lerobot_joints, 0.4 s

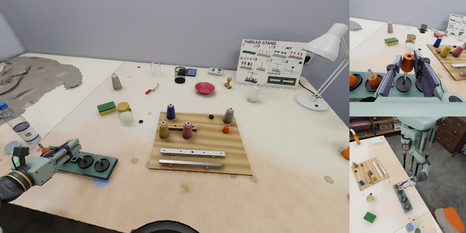R joints -120 51 73 115 73 61 36, 627 304 899, 88 -40 -26, -37 -92 14, 29. Torso joints 609. Base. Camera 238 -12 1345, 73 -11 -67, -15 -99 0
{"j1.pos": -119.7, "j2.pos": 51.0, "j3.pos": 72.6, "j4.pos": 114.9, "j5.pos": 72.8, "j6.pos": 60.8, "j7.pos": 36.0, "grip.pos": 24, "t1.pos": 609.4, "forward.pos": 0.0, "left.pos": 0.0, "turn_left.pos": 0.0}

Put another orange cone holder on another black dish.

{"j1.pos": -120.0, "j2.pos": 50.6, "j3.pos": 73.3, "j4.pos": 114.9, "j5.pos": 73.3, "j6.pos": 60.8, "j7.pos": 36.3, "grip.pos": 0, "t1.pos": 609.4, "forward.pos": -0.1, "left.pos": 0.1, "turn_left.pos": 0.0}
